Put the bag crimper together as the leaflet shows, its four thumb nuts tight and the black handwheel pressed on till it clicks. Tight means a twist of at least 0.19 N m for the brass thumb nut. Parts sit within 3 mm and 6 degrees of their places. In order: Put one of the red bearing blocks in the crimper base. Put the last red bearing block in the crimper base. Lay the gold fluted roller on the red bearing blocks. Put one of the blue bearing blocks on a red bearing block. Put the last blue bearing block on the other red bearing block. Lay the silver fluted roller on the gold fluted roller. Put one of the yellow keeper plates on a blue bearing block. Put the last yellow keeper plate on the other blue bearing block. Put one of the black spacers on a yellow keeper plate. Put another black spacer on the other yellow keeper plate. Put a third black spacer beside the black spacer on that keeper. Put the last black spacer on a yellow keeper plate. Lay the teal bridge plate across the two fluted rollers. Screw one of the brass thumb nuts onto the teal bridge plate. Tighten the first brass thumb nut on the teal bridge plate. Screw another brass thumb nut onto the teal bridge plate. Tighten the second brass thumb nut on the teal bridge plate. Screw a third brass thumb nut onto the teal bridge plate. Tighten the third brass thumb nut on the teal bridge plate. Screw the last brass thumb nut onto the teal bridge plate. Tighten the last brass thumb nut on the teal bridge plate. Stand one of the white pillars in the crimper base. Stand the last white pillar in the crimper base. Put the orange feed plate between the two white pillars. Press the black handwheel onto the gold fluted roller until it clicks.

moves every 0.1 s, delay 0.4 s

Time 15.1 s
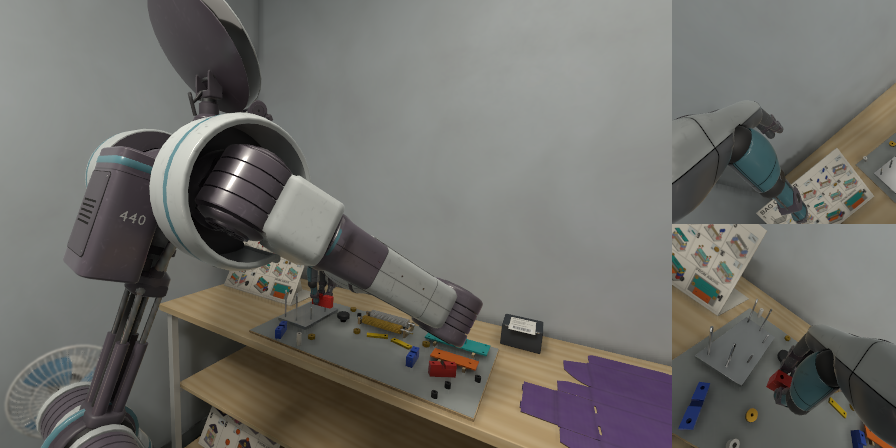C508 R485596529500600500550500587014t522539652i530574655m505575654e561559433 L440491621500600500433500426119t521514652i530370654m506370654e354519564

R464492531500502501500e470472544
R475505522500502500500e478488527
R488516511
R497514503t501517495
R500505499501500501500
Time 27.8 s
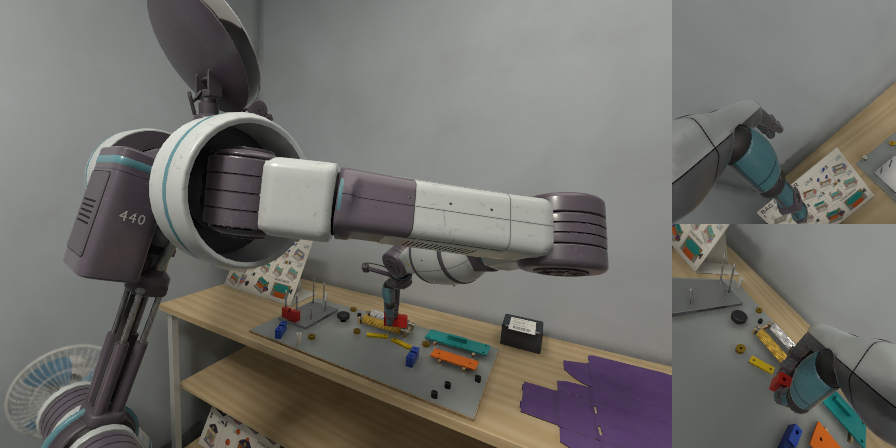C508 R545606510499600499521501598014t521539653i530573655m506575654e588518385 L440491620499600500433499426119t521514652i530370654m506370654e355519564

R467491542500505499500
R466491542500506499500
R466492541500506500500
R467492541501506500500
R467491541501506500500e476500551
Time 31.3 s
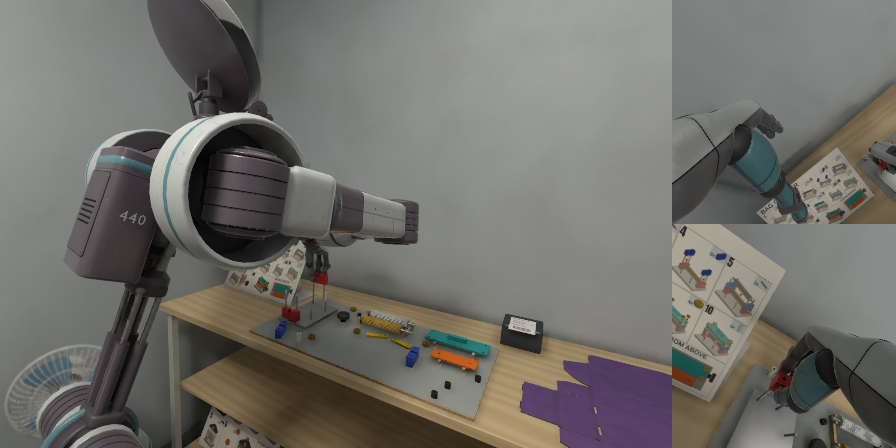C508 R485600586499600502556499583014t521539653i530573655m506575654e542527472 L440491621500600500433499426119t521514652i530370654m506370654e355519564

hold
R500507500
R500515500
R499523499
R500526500
R500529500
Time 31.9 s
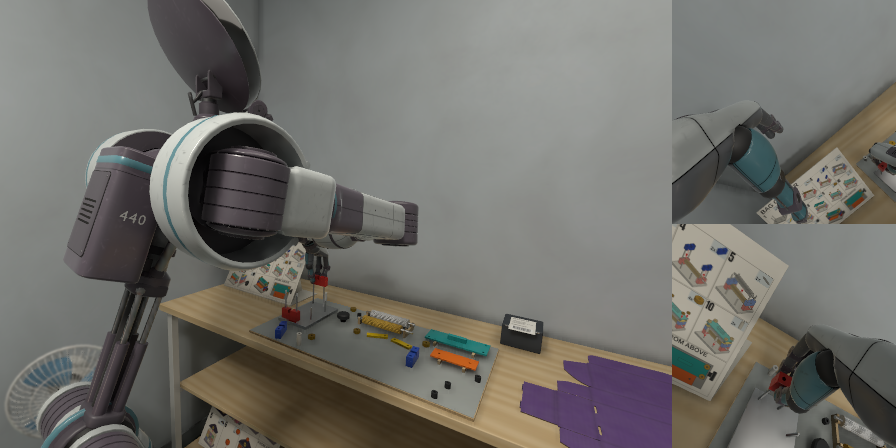C508 R485601586499600503556498583014t521539653i530573655m506575654e541528472 L440491621500600500433499426119t521514652i530370654m506370654e355519564

R500528500
R500525500
R500523499
R500515500
R500508500
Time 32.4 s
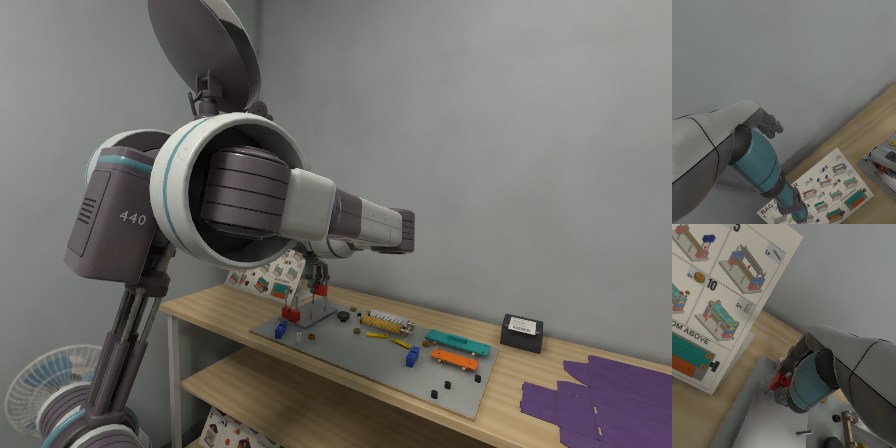C508 R485614586499600502556499583014t521539653i530573655m506575654e539535472 L440491621499600500433499426119t521514652i530370654m506370654e355519564

hold
hold
hold
hold
Rt502510498i500492498m500497499 L508509494500506500500t500497501i500503501m500503500
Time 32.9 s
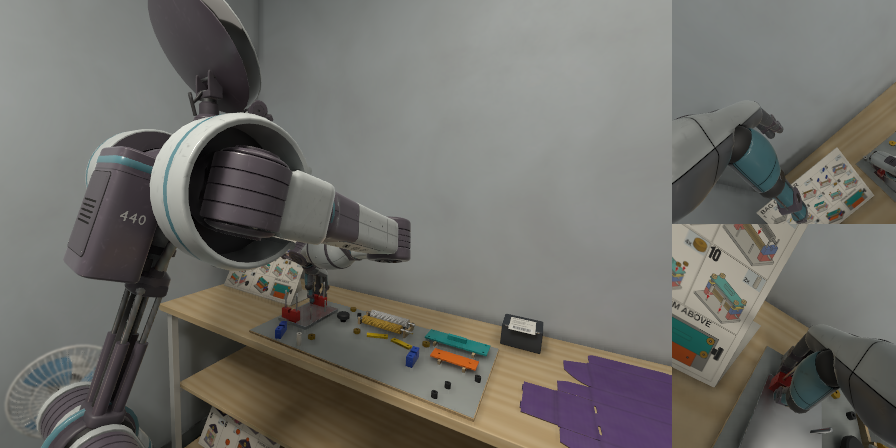C508 R485622585499600502556499583014t521539653i530573655m506575654e537538472 L440491621500600500433499426119t521514652i530370654m506370654e355519564

Rt500501500i500499500m500499500 L516519487500513500500t500494501i500507501m500507500
Rt500499500i500501500m500501500 L524528481500520500500t500490501i500510501m500510500
L529532478500524500500t500489501i500510500m500511500
Rt500500499i500501499m500501499 L532536476499526500500t500489500i500509500m500511500
Rt500499500m500501500 L532537475499526499500t500489500i500510500m500511500
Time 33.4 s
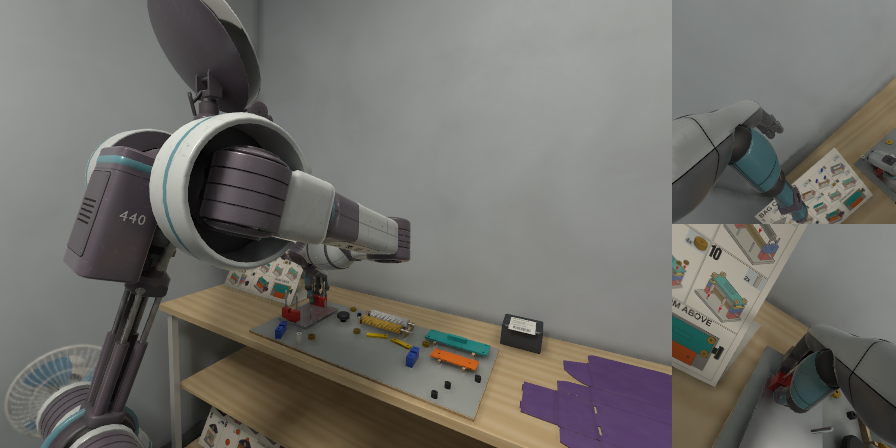C508 R485622585499600503556498583016t521538654i530574656m506575655e537538472 L444497617499600500424499435114t522509653i530376655m506374654e355522564

Rt500495500i500505500m500505500 L532537475499526499500t500490500i500511500m500511500
R500498500t500493499i500510499m500507500 L532536475499526500500t500490500i500511500m500511500
R500487500t500495500i500507500e503496499 L532536476499526500500t500489500i500510500m500511500
R501474500t500499500m500502500e506489499 L532536476499526500500t500490500i500510500m500511500
R501460500t500502500e508480500 L532537475499526500500t500491500i500511500m500511500
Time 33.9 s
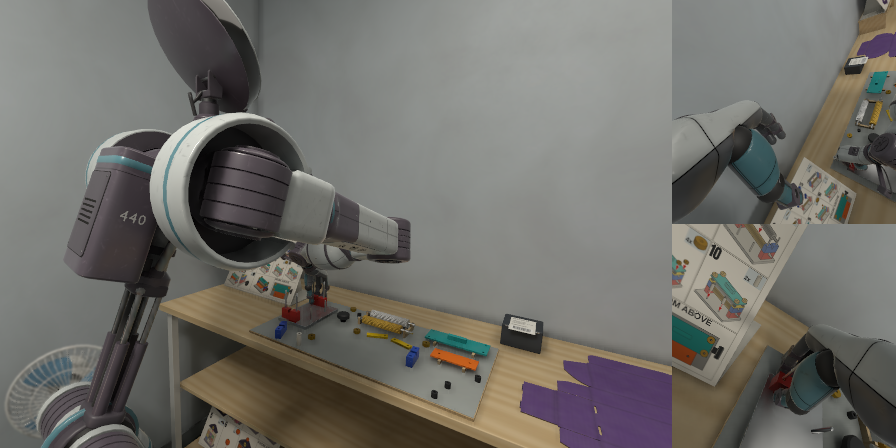C508 R485622585499600502556499583021t521536654i530577655m506578654e537538472 L459513606500600500404500472083t522494653i530391655m506390654e359533563

R500452498i500499500 L532536475500525500500t500491500i500511500m500511500
R501451491499497500500 L532536475500525500500t500491500i500505500m500505500
R501457481499493500500 L531537475499526500500t500492500i500505500m500505500
R503472467499488500500 L532536475499526500500t500499499i500504499m500502499
R504486455499484500500 L533535475500526500500t501490498i500512498m500506499
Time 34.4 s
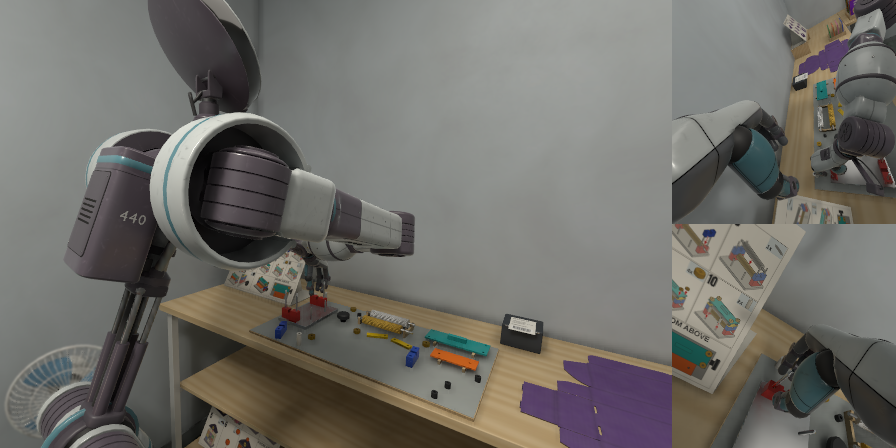C508 R485607585499600503556498583030t521533653i530584655m506583654e541531471 L476532593500600501402499519052t522480653i530407655m506407654e371544563

R506495447499482500500 L533536475500525500500t500499500i500501500m500501500
R505497446499482501500 L532536475500525500500t500494499i500502500m500501500e534510496
R504498446499482501500 L531535475500526501500t499502501i500495501m500499501e529500499
R504499447499482500500 L531535475500526500500e531498499
R504499447498481500500 L531535476500525500500e532497499
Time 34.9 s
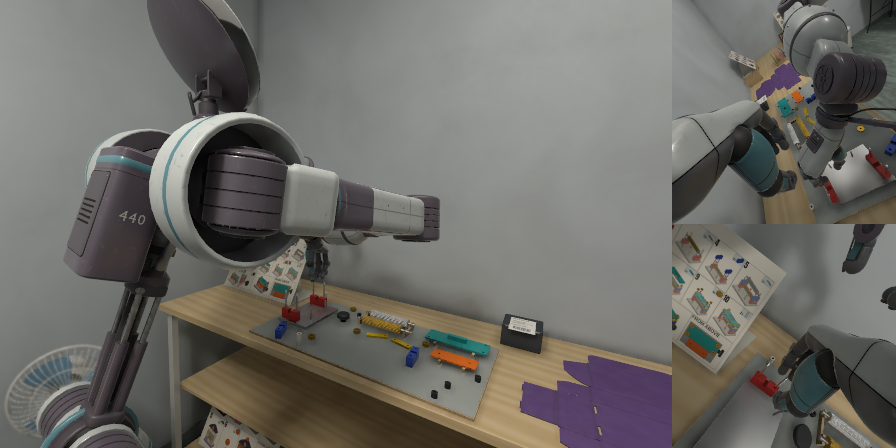C508 R486594567500600502536498593029t521533653i530583655m506582654e557521459 L493551580500600500421500561033t522469652i530418654m506414654e387553561

R504499447498481501500 L532536475500525500500e534496498
R505498446498481501500 L532535475500525500500e536492498
R505498446499482500500 L532536475500526500500e539492496
R504498446499482500500 L532536475500526500500e541490495
R504499446498482501500 L532536475500525500500e542489494
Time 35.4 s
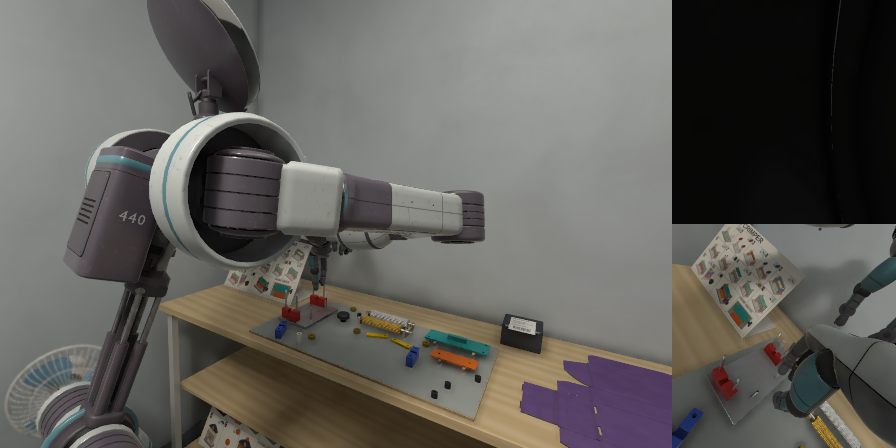C508 R488593540500600502504498600029t521533653i530583655m506582654e573517437 L509570567500600500458500591038t521471653i530413655m506413655e404552560

R504498447498481501500 L532534475500525500500e544485492
R504499449498482501500 L531535475500525500500e547489488
R504498458499485500500 L531535475500526500500e549488484
R502499469499489500500 L531537475501526500500e551493479
R501499484499494501500 L532535476501525499500e551496474
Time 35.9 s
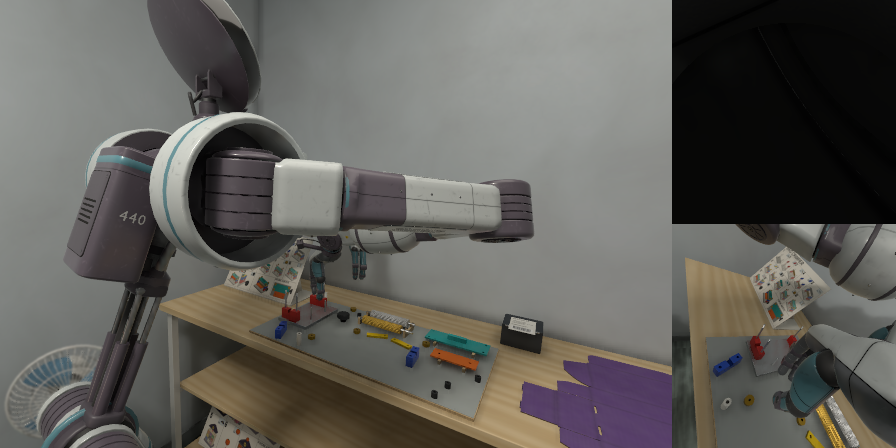C508 R491591509500600501468499595029t521533653i530583655m506582654e584510412 L528591553500600499508501600038t521471653i530413655m506413655e426547557

R500501494 L529536477501523500500e549494472
L521532484501517500500e537495477
R500501500499500500500 L512524491501510500500e522500484
L504514496501504499500
L501504499
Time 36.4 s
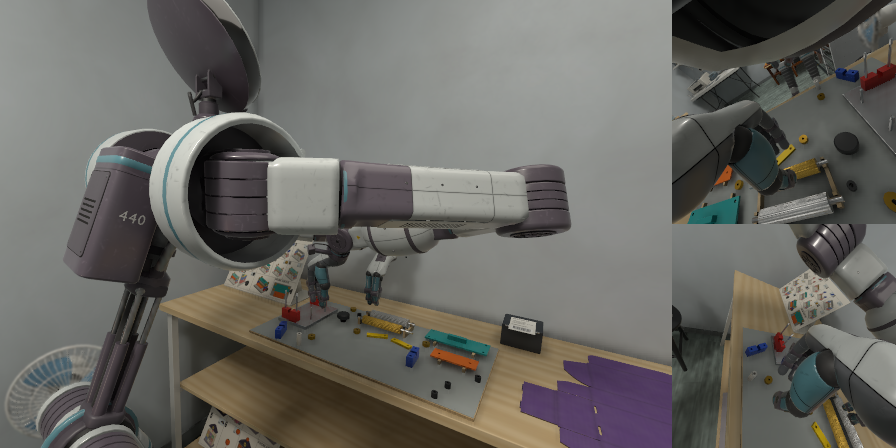C508 R492590498500600501456499590029t521533653i530583655m506582654e587506400 L543608542499600499547501588038t521471653i530413655m506413655e453543546

hold
L500500500500500500500
hold
hold
hold
